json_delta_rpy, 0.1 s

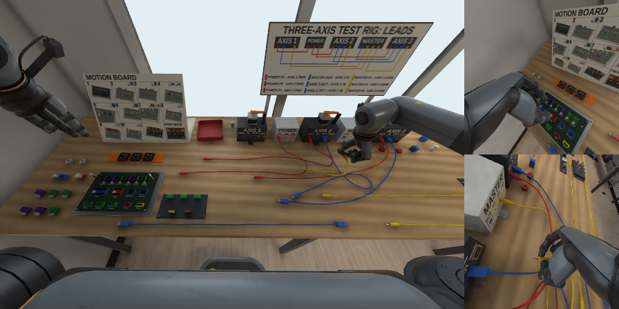R 526 -454 57, 21 31 -93, -36 -86 -36, 0, tips 13 37 106, 25 55 109, 6 45 63, -14 43 56. L 421 401 284, -2 -25 -97, -41 -88 23, 20, tips 16 -28 124, 25 -65 124, 6 -65 124, -13 -41 66. Base. Camera 126 0 558, 62 0 -78, 1 -100 0

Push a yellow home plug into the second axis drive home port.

{"right": {"grip": 0.01}}
